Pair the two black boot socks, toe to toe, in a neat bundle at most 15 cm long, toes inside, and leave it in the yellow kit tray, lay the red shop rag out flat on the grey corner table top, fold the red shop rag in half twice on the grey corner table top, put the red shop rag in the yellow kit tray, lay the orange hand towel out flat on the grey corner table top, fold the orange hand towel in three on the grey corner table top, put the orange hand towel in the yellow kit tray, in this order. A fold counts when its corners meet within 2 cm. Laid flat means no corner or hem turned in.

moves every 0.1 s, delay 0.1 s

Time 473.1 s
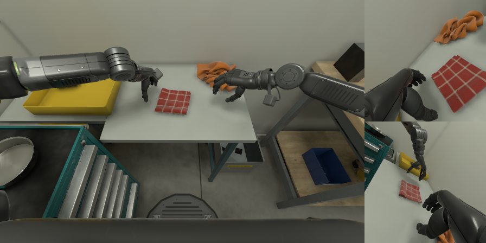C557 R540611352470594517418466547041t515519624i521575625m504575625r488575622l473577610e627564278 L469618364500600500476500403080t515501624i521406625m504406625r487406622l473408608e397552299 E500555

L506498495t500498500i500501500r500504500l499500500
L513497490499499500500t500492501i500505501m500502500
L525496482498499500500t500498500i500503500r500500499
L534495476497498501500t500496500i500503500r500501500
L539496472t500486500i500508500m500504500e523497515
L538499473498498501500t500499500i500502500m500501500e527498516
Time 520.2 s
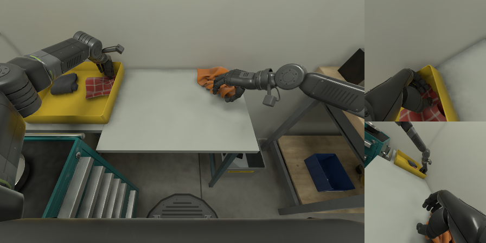C557 R540611352470594517418466547041t515519624i521575625m504575625r488575622l473577610e627564278 L414628401493599491521493402018t515470625i521437625m504437625r488436621l473434609e409561306 E500555

Lm500499501
L500498499
L500495499
L500491499m500499500
L498486497501499500500i500499500
L496482495503496500500i500501499e488486494
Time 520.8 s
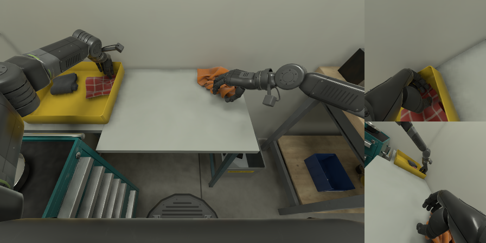C557 R540611352470594517418466547041t515519624i521575625m504575625r488575622l473577610e627564278 L414627401493599491521493402019t515470624i521435626m504436626r488436621l473434609e408560306 E500555

L490481490506492500500i500502499m500500499
L487481485510488500500
L483482482512486499500m500501500
L484483482513485499500
L486486485510487499500
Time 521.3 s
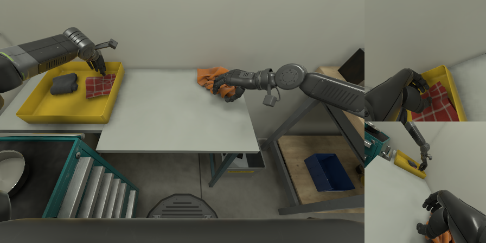C557 R540611352470594517418466547041t515519624i521574625m504575625r488575622l473577610e627564278 L409618396494600504536506407018t515470624i521437625m504436625r488436621l473434609e397554299 E500555

L491489489508491499500
L496493494504495500500
L499497497
hold
hold
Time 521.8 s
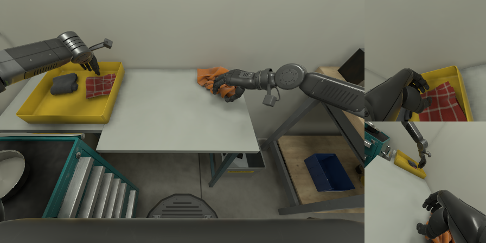C557 R540611352470594517418466547041t515519624i521574625m504575625r488575622l473577610e627564278 L406615393493599512547514413018t515470624i521437625m504437625r488436621l473434609e391552294 E500555

hold
L501499499500501499500
L503501497498503499500
L506503495496507498500
L511506493493511497500
L514509491491515495500
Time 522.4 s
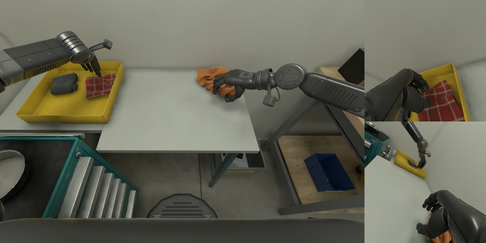C557 R540611352470594517418466547041t515519624i521574625m504575625r488575622l473577610e627564278 L407616392496599509542510410018t515470624i521437625m504437625r488436621l473434609e391552293 E500555

L517511490489517494500
L516511490489517494500
L515511492491515495500
L511512495493511497500e506503504
L506511497496506498500
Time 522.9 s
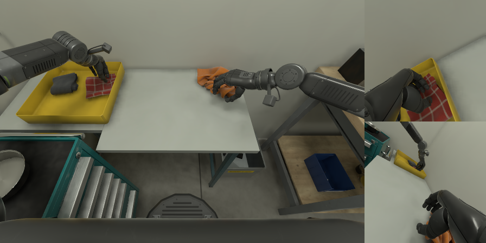C557 R540611352470594517418466547041t515519624i521574625m504575625r488575622l473577610e627564278 L415622388504600493517492402018t515470624i521437625m504437625r488436621l473434609e391554294 E500555

L502509500
L500508501
L499507502
L499506502
L499504501
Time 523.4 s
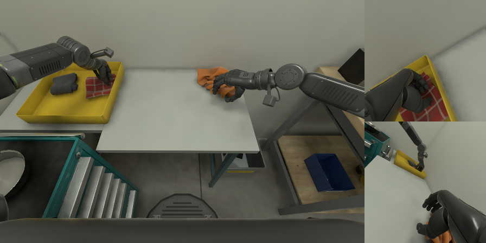C557 R540611352470594517418466547041t515519624i521574625m504575625r488575622l473577610e627564278 L416627388505599490514489402018t515470624i521437625m504437625r488436621l473434609e393556296 E500555

L500502500
hold
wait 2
L500498499
L500496499
L499490500
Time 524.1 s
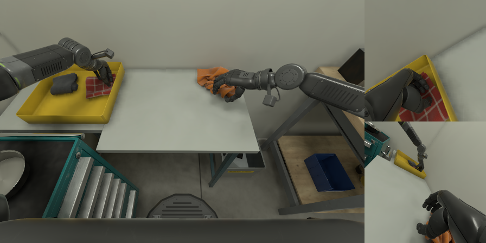C557 R540611352470594517418466547041t515519624i521575625m504575625r488575622l473577610e627564278 L415628389505599490514490402018t515470624i521437625m504437625r488436621l473434609e394557296 E500555

L496485500
L488481500502497501500
L478481501504493503500
L467481502507490503500
L462481503508489504500
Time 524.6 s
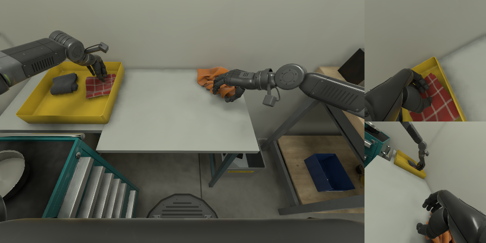C557 R540611352470594517418466547041t515519624i521574625m504575625r488575622l473577610e627564278 L410621390503600494520493402018t515470624i521437625m504437625r488436621l473434609e392555294 E500555

L459481503508488504500e490490491
L460481504508488504500
L460481504508487504500
L461482504508488504500
L467484503507490503500
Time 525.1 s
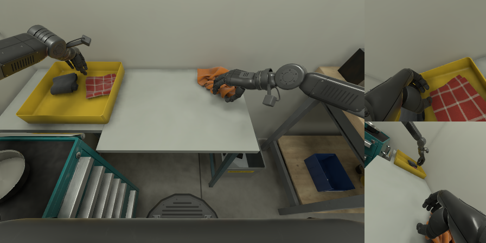C557 R540611352470594517418466547041t515519624i521574625m504575625r488575622l473577610e627564278 L391613392497600507539507408018t515470624i521437625m504437625r488436621l473434609e387551290 E500555

L475488502505492502500
L487492500
hold
L500498499
hold
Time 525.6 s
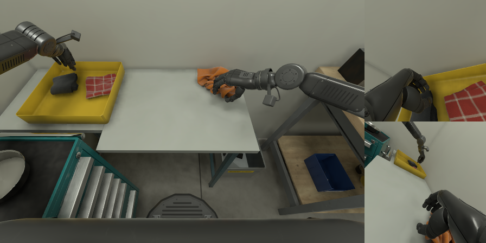C557 R540611352470594517418466547041t515519624i521575625m504575625r488575622l473577610e627564278 L382609393494599512546514412018t515470624i521437625m504437625r488436621l473434609e385551288 E500555

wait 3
L501499499
hold
L501499499
hold
hold
L509502498499503500500
L519506498497506499500
L532511497494511497500
L540513497492514496500
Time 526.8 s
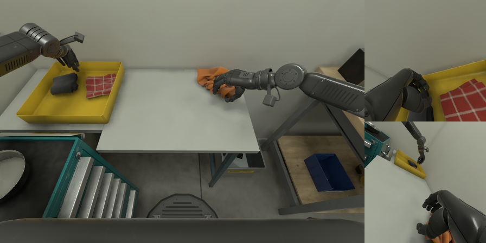C557 R540611352470594517418466547041t515519624i521574625m504575625r488575622l473577610e627564278 L386611393495599510542511410018t515470624i521437625m504437625r488436621l473434609e386551289 E500555

L546515497491516496500e511502510
L547516497491517496500e513503512
L544517497492516496500e514504513
L541517497493514496500e514509513
L531517498495510497500e512510510
